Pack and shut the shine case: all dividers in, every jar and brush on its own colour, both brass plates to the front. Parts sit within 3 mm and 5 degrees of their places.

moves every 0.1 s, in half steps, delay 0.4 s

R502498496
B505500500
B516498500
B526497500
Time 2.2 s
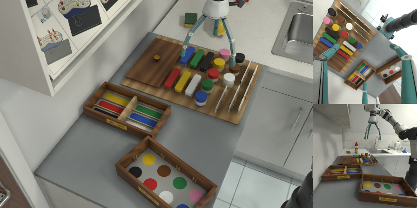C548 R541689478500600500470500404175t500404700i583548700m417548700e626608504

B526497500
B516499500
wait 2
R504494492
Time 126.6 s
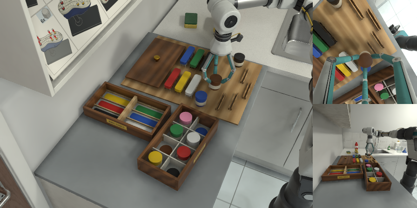C548 R552740494501600501496501400042t500474699i525515699m477514699e635671532

R395488351
R395490351
R397494355
R403498363
R412502373e388498412
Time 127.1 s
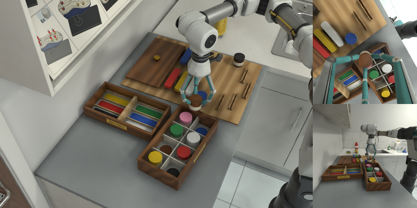C548 R530738465501600501496501400042t500474699i525515699m477515699e595670527

R431502400
R452502426
R473500458i475485491
hold
hold
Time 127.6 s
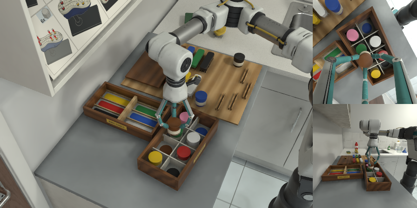C548 R509738437501600501496501400042t500474699i525515699m477515699e563670509

hold
hold
hold
hold
hold
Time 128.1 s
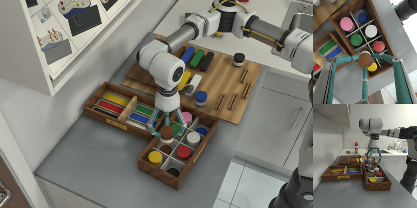C548 R504739430500600500496500400042t500474699i525515699m477515699e555670502

R503496498
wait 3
R502514499
R500532500
R500550500
R500560500
R499564498
R502562499
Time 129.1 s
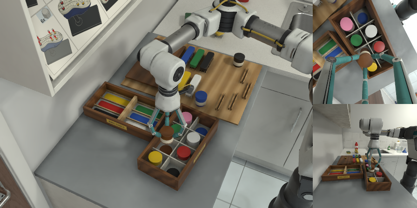C548 R504740430500600500496500400042t500474699i525515699m477515699e556670502

R501550497
R502536496t500513497i481489494m518490494
R501520497t500504499i493496498m506497498
Rt500499500i501500500m499500500
Rt500499500i501500500m499501500
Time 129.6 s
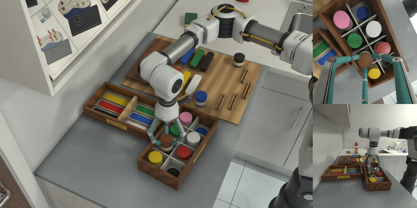C548 R504752431500600500496500400042t500474699i525515699m477515699e556676502

Rt500498500i501501500m499501500
Rt500498500i502501500m498501500
Rt500498500i502501500m498501500
Rt500497500
hold
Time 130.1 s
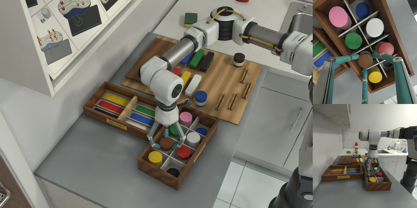C548 R504756431500600500496500400047t500471699i527516699m474516699e556679502

Rt500498500m499500500
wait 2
R502488496
R502476496
R502462496
R504452502500498500500t500496500i503501500m497501500
R516446520500490500500
R535446544500480500500
